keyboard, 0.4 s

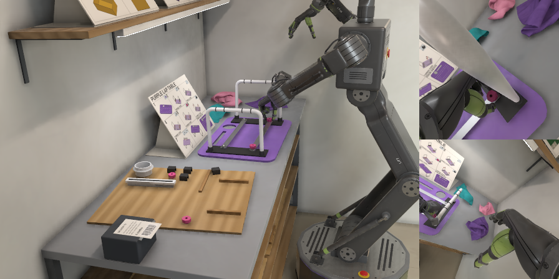R 448 332 2210, 1 100 0, -90 1 43, 96, tips 15 -12 123, 21 106 124, 4 106 125, -13 107 122, -28 104 102. L 264 700 2044, 11 99 -7, 82 -13 -56, 18, tips 10 -25 124, 18 -70 125, 7 -44 69, -10 -42 62, -22 -41 55. Base. Camera 742, -2 36 93, 100 5 0

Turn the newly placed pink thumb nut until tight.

L> x18 thumb -2 -17 -3 index 2 17 -3
